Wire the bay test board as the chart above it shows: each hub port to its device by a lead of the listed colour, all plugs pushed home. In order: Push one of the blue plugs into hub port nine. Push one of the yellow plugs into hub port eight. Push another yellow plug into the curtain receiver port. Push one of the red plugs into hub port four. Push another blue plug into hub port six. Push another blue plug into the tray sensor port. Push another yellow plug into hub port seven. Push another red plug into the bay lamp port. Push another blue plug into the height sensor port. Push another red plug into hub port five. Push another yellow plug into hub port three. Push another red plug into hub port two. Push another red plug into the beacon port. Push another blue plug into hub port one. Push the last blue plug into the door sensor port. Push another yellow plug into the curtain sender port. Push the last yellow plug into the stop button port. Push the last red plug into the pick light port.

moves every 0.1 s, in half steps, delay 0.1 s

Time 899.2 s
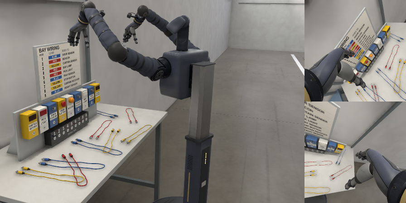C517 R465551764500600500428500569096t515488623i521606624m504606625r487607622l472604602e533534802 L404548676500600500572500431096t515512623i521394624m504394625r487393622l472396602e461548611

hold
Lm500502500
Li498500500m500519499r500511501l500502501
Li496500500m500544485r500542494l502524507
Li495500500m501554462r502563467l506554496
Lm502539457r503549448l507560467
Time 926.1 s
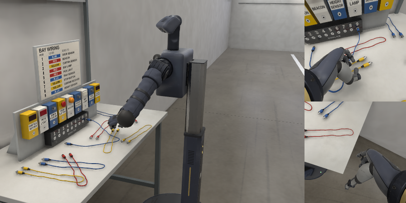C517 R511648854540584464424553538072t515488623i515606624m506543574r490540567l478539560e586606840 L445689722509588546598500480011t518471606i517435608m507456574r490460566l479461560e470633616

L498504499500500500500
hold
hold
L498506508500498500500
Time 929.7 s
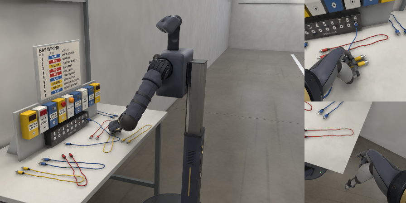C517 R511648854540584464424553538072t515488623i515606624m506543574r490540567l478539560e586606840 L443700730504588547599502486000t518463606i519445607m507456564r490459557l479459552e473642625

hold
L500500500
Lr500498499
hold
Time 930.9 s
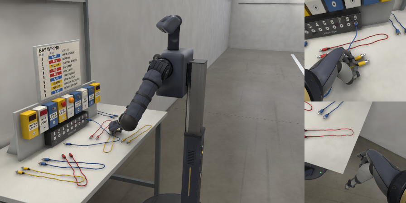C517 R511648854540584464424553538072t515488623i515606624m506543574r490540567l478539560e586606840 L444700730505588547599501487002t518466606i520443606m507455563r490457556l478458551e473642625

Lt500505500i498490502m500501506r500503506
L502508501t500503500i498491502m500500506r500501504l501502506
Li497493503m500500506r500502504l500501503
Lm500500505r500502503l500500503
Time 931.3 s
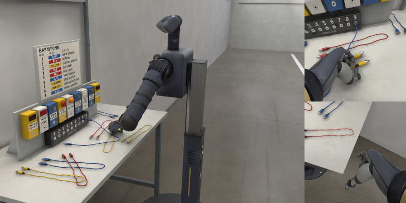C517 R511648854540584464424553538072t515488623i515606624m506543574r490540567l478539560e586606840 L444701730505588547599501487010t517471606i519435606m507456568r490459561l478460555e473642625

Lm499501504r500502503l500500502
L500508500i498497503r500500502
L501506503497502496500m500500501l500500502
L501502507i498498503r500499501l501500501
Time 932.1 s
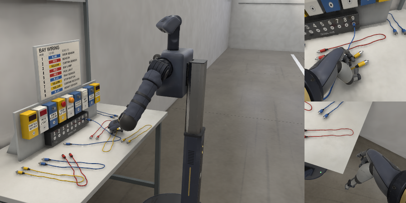C517 R511648854540584464424553538072t515488623i515606624m506543574r490540567l478539560e586606840 L444699733507588547599501483012t518472606i517432610m506456574r490460566l479461560e471643627

L501510510500502500500i500502499
L501516503i500502499
L501514498498502499500
L503512499t500499500i500503500
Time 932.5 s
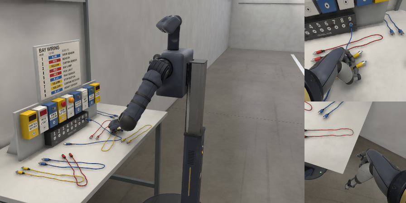C517 R511648854540584464424553538072t515488623i515606624m506543574r490540567l478539560e586606840 L444700735507588547598501482011t518471606i517434608m506456574r490460566l479461560e472643628

Lt500496500i501505500
Li501505500
Lt500497500i501505500
Lt500498500i500505500
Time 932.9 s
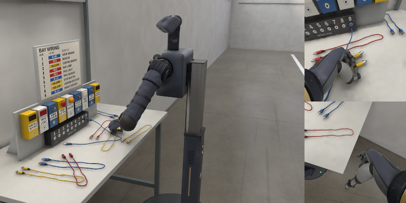C517 R511648854540584464424553538072t515488623i515606624m506543574r490540567l478539560e586606840 L444700734507588546598502482006t518468607i518438608m506456574r490460566l479461560e472643628

Lt500498500i500504501
Lt500498500i500504501
Lt500501499i500499500
Lt500498498i500501499m500500499r500500499l500499498
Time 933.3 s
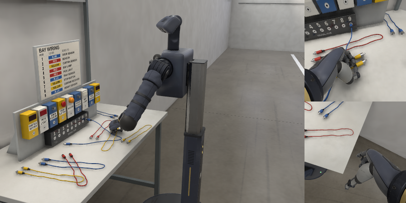C517 R511648854540584464424553538072t515488623i515606624m506543574r490540567l478539560e586606840 L444701735507588546598501482002t518467607i519443608m506456574r490460566l479461560e472643628

Lt501495497i501503498m500500497r500500497l500500497
Li501504498
Lt501494497i501505498m500500497r500500497l501500497
Lt500494497i501506498m500500497r500500497
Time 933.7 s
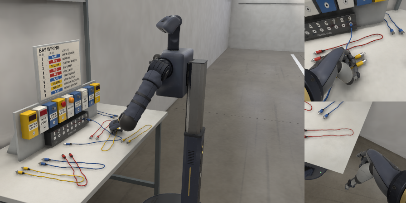C517 R511648854540584464424553538072t515488623i515606624m506543574r490540567l478539560e586606840 L444701734507588546598501482002t518467606i519443607m507456571r490460563l479461557e472643628

Lm500500497r500500497l501499498
Lm500500497r500500497l500500498
hold
Lm500500497r500499497l500500498
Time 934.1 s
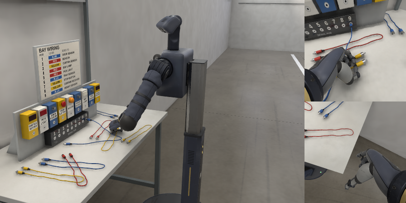C517 R511648854540584464424553538072t515488623i515606624m506543574r490540567l478539560e586606840 L444701735508588546598501482002t518467606i519443607m507456568r490460560l479460554e472643628

hold
L502506501m500500497l500499498
L503498504m500499498r499499499
L503490506
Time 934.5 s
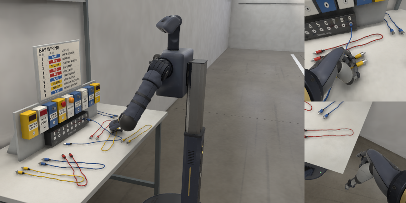C517 R511648854540584464424553538072t515488623i515606624m506543574r490540567l478539560e586606840 L444701735508588546598501482002t518467606i519443607m507456565r491459557l479460552e471643628

L509488516
L515490526m500499499r500499499l500499499e496510523
L518498530t500496498i500504497e498512529
L516504529t500498499i500503498m500500501r500499500l500499500e502514526
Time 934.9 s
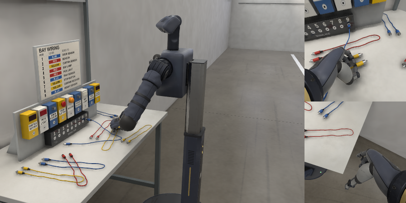C517 R511648854540584464424553538072t515488623i515606624m506543574r490540567l478539560e586606840 L446699738509588546598500482003t517466606i519443608m507455563r490458557l478459551e471645631

L510510519m500501502r500500501l500500502
L505512507m500501503r500500502
L500508500r500500502l501501502
hold
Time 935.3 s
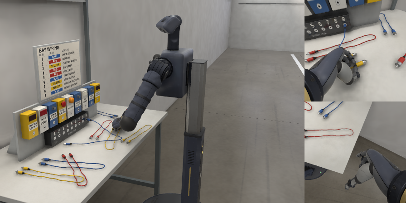C517 R511648854540584464424553538072t515488623i515606624m506543574r490540567l478539560e586606840 L449700742509588546598500482002t517466607i518443608m507456565r490458557l478459552e472647635

hold
hold
Lt500499499i500502499m500500501
Lt500499500i500501500m500500501
Lt500501500i500499500m500500499
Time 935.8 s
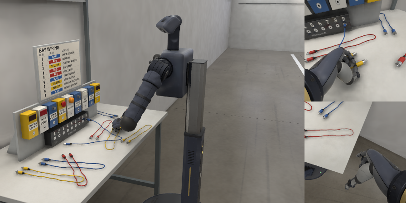C517 R511648854540584464424553538072t515488623i515606624m506543574r490540567l478539560e586606840 L449701742509588546598500482002t518466607i518443607m507456566r490458559l479459553e472647635

Lt500503500i500497500m500500499
Lt500505501i499496500
Lt500504500i499494500m500501504r500501503l500500502
Lm500500506r500501505l500502503
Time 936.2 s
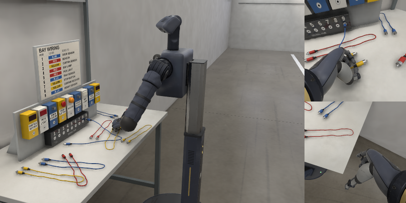C517 R511648854540584464424553538072t515488623i515606624m506543574r490540567l478539560e586606840 L448701742509588546598500482009t518471607i518438608m507456566r490458560l479460554e472647635

Lm500500506l501502503
Lm500500504r500501503l501501503
L500498500i500499500m500500503r500500502
Lr500500502
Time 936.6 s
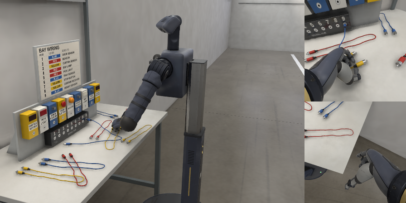C517 R511648854540584464424553538072t515488623i515606624m506543574r490540567l478539560e586606840 L449701742509588546598500482011t518472606i518435608m507457573r490459564l479461558e472647635

L502498501500498500500l500500501
L503496504500492500500l500500501
L505492512500484500500
L508492515500482500500
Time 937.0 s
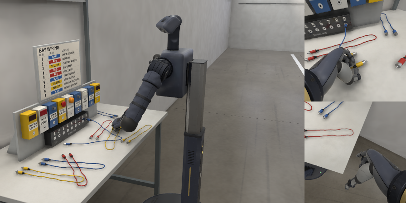C517 R511648854540584464424553538072t515488623i515606624m506543574r490540567l478539560e586606840 L449700743507588546599500486011t518472606i518435608m507456574r490459566l479461559e472648636

L507500513500486500500
L502510508500490500500
L501514503
L500512500
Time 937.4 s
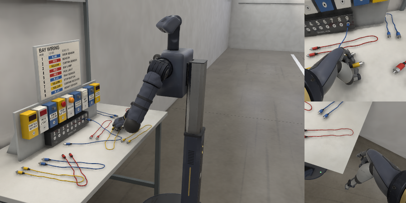C517 R511648854540584464424553538072t515488623i515606624m506543574r490540567l478539560e586606840 L450701745502588547600500495011t518472606i518435608m507456574r490459566l479461559e476651641

L500506500
hold
Lt500498500i500502500
Lt500495500i501505500
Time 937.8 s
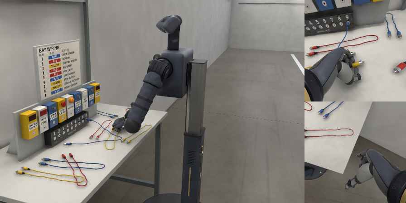C517 R511648854540584464424553538072t515488623i515606624m506543574r490540567l478539560e586606840 L450701745502588547600500495011t518471606i518435607m507456574r490459566l479461559e477652641

hold
Li500505500
Li500505500
Lt499502500i500501500
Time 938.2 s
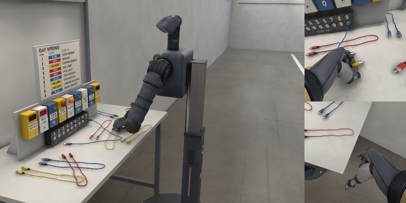C517 R511648854540584464424553538072t515488623i515606624m506543574r490540567l478539560e586606840 L450701745502588547600500495004t518467606i518440608m507456574r490459566l479461559e477652641

Lt500499498i501502498m500500499r500500499l500499499
Lt500495497i501504497m500500497r500500497l501500497
Lt501489495i502510495m500500497l501500497
L500500500t501485493i502513493m500500497r500500497
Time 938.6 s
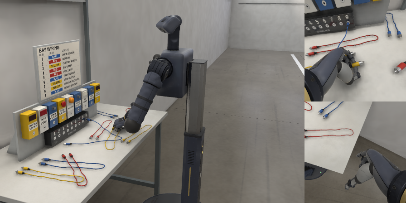C517 R511648854540584464424553538072t515488623i515606624m506543574r490540567l478539560e586606840 L450702745502588547600500495002t518466605i519442606m507456571r490459563l479461557e477652641

L500492500t501490495i502510495m500500497r500500497l500500498
L500482500t501492497i501508497m500500497l500500498
L498468499500498500500m500500497r500500497l500499498e488492498
L494454499501496498500m500500497l500499498
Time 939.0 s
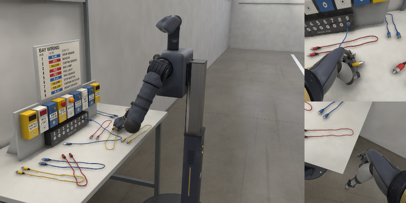C517 R511648854540584464424553538072t515488623i515606624m506543574r490540567l478539560e586606840 L450699745502588547600500496002t518466605i520442607m507456568r490459561l479461554e477652641

L482456499503490495500m500500497r500499497l500499498
L468464501505482491500
L453474502505472487500m500499498r500499498l500499499
L443486501507464483500
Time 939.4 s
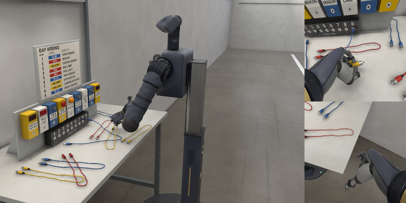C517 R511648854540584464424553538072t515488623i515606624m506543574r490540567l478539560e586605840 L445690745501587549600495506002t518466606i519442607m507456564r490459557l479460552e474651642

L439492499509460484500e494506531
L439490499510458485500r499499499l500499499e493506533
L440486497510456485500e497506535
L443484496509456487500e500508538
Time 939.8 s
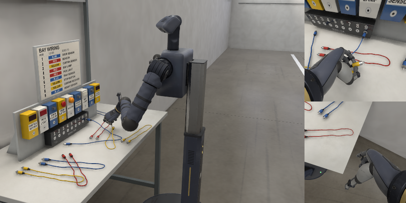C517 R511648854540584464424553538072t515488623i515606624m506543574r490540567l478539560e586606840 L429687745495583556590480538002t518466606i519442607m507455563r490458556l478458551e473652650

L446486495510456490500e499506540
L447486494510454490500
L448488495509454491500
L451494494509454491500
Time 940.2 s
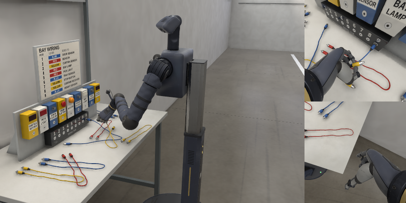C517 R511648854540584464424553538072t515488623i515606624m506543574r490540567l478539560e586606840 L418684744484580558573470561002t518466606i519442607m507455563r490457556l478458551e473653656

L452498492511454492500
L452502492510456494500e496498541
L455508496509460496500e492494539
L458514498506466497500i501509495e492494539
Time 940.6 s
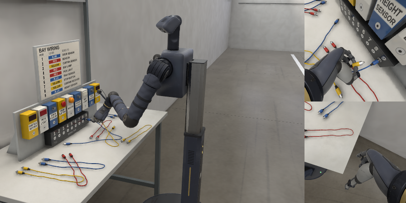C517 R511648854540584464424553538072t515488623i515606624m506543574r490540567l478539560e586606840 L407684743469577556547461579002t518466606i519442607m507455563r490457556l478458551e473654666

L461520501505476498500e491494534
L462522507503486499500
L468524508502492501500
L473524508t502489495i502511494
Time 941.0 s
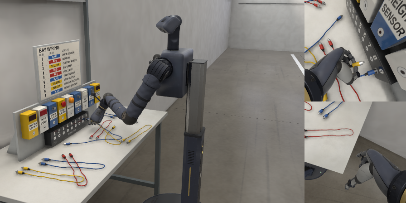C517 R511648854540584464424553538072t515488623i515606624m506543574r490540567l478539560e586606840 L398690744461575553533458584002t518466606i519442607m507455563r490457556l478458551e470652674

L478520506500500500500m500500499
L485512503t501492496i501509495r500499499
Li500508496
hold
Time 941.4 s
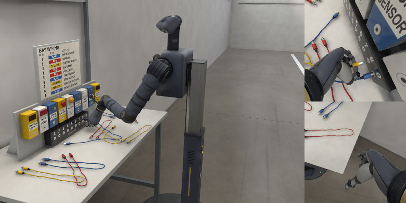C517 R511648854540584464424553538072t515488623i515606624m506543574r490540567l478539560e586606840 L394693745461575553533458584002t518466606i519442607m507455562r490457556l478458551e469651676

hold
L500500500
hold
L496500503500498500500
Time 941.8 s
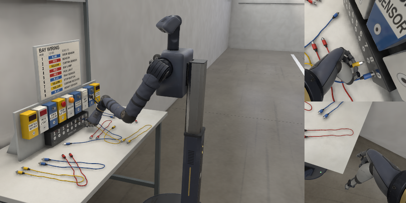C517 R511648854540584464424553538072t515488623i515606624m506543574r490540567l478539560e586606840 L394693745461575553533458584002t518466606i518442607m507455562r490457556l478458551e469651677

L494498503
L491498504500496500500
L489500503
L488498505500498500500
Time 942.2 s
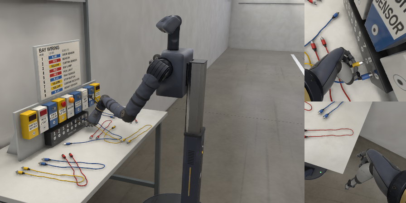C517 R511648854540584464424553538072t515488623i515606624m506543574r490540567l478539560e586606840 L393693746460575552531458585002t518466606i518442607m507455562r490457556l478458551e468650678

L489498503
L492500502
L493500501
L495500502
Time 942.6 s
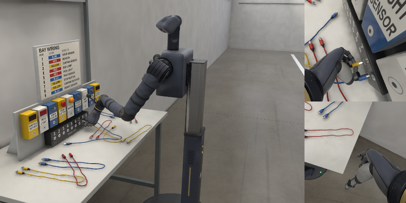C517 R511648854540584464424553538072t515488623i515606624m506543574r490540567l478539560e586606840 L391693746459575552531458585002t518466606i518442607m507455562r490457556l478458551e467649680

Lt502490496i502510495
Lt502488494i502512493
Lt503486493i503514492
Lt503484492i504515491
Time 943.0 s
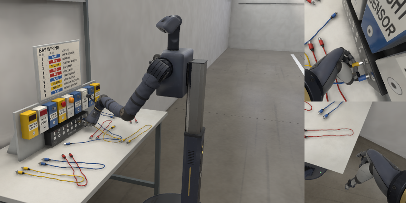C517 R511648854540584464424553538072t515488623i515606624m506543574r490540567l478539560e586606840 L391693746459575552531458585002t518466605i518442607m507455562r490457556l478458551e467649680

Lt503483491i504517489
Lt503482490
L496496500
L495494502i504517489
L492492502
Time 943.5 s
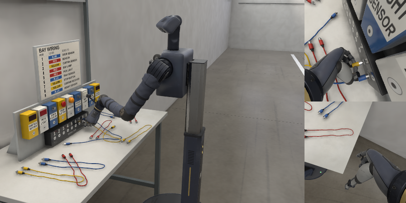C517 R511648854540584464424553538072t515488623i515606624m506543574r490540567l478539560e586606840 L390692746459575552531458585002t518465605i518442607m507455562r490457556l478458551e467649680

L491490504
L488488505
L485488506t503481489i504519488
L485490508
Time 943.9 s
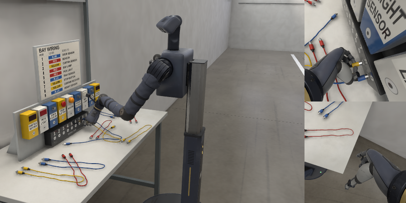C517 R511648854540584464424553538072t515488623i515606624m506543574r490540567l478539560e586606840 L390691746460576552530458585002t517465605i518442607m507455562r490457556l478458551e466648681

L482492508
L482494508
L484494509
L485494508
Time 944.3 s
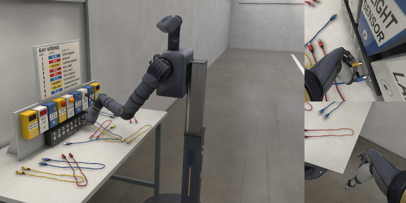C517 R511648854540584464424553538072t515488623i515606624m506543574r490540567l478539560e586606840 L389691747460576551530458586001t516465605i518442607m507455562r490457556l478458551e465647682

hold
hold
L487494507
L491496504t503485492i503515491m500500502r500501502l500501501
L495498502t502495498i501505497m500501506r500504503l501502503
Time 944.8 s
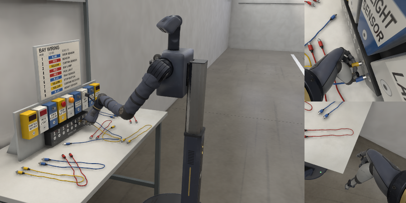C517 R511648854540584464424553538072t515488623i515606624m506543574r490540567l478539560e586606840 L389691747460576551530458586001t516465605i518442607m507455562r490457556l478458551e466648681

L500498500t501504502i499495500m500503508r500502508l500501505
L503500499t501507503i499493501m499501509r500501505l501502507
L504498497t501507503i499494501r500500505
L512490495t500503499m500499504r500500504e500502488
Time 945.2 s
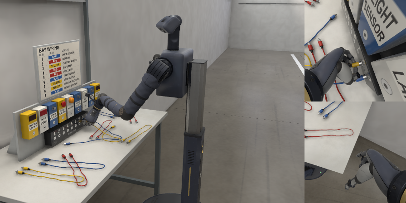C517 R511648854540584464424553538072t515488623i515606624m506543574r490540567l478539560e586606840 L389691747459575552531458585006t517469607i518437607m506458571r490460562l478460556e466648681

L518480492i500499500l500500502
L526468489500504500500i500501500
L534462489498510499500t500499500
L537466491494520499500
